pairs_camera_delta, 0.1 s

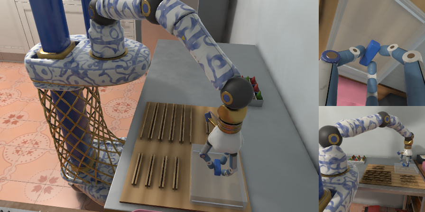R 175 173 720, -1 81 59, 99 8 -9, 28, tips 0 -22 146, 19 11 146, -19 11 146. Base. Camera 629, 2 -80 -60

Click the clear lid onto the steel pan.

position x=+0 y=+0 z=+0 grip=-28 thumb thumb_x=+0 thumb_y=+22 thumb_z=-10 index index_x=-25 index_y=-15 index_z=-15 middle middle_x=+25 middle_y=-15 middle_z=-15 | base forward=+0 left=+0 turn_left=+0.0
